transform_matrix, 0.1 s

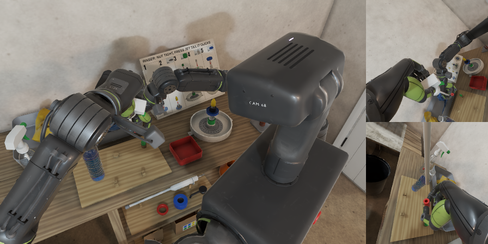R 493 -21 1053, -1 0 -100, 72 69 0, 3, tips 18 33 106, 18 58 108, 7 45 63, -11 43 56, -22 42 51. L 345 82 1321, 41 -34 -84, -31 82 -49, 22, tips 19 -27 124, 22 -65 126, 4 -63 125, -11 -61 121, -27 -60 109. Base. Camera -39 350 1694, 48 -55 -68, -75 -67 1
right matrix: -0.694 0.720 -0.010 0.493 0.720 0.694 0.004 -0.021 0.009 -0.005 -1.000 1.053; gripper: 0.003; thumb: 0.018 0.033 0.106; index: 0.018 0.058 0.108; middle: 0.007 0.045 0.063; ring: -0.011 0.043 0.056; little: -0.022 0.042 0.051
left matrix: -0.856 -0.315 0.410 0.345 -0.465 0.816 -0.344 0.082 -0.226 -0.485 -0.845 1.321; gripper: 0.022; thumb: 0.019 -0.027 0.124; index: 0.022 -0.065 0.126; middle: 0.004 -0.063 0.125; ring: -0.011 -0.061 0.121; little: -0.027 -0.060 0.109
base: 0.000 0.000 0.000

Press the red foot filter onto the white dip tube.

right matrix: -0.688 0.723 -0.053 0.483 0.722 0.690 0.045 -0.009 0.069 -0.008 -0.998 1.071; gripper: 0.000; thumb: 0.018 0.035 0.104; index: 0.019 0.053 0.105; little: -0.021 0.042 0.051
left matrix: -0.856 -0.314 0.410 0.345 -0.464 0.816 -0.345 0.082 -0.226 -0.485 -0.845 1.321; gripper: 0.007; thumb: 0.019 -0.058 0.112; index: 0.020 -0.045 0.119; middle: 0.004 -0.055 0.122; ring: -0.011 -0.057 0.120; little: -0.027 -0.059 0.109
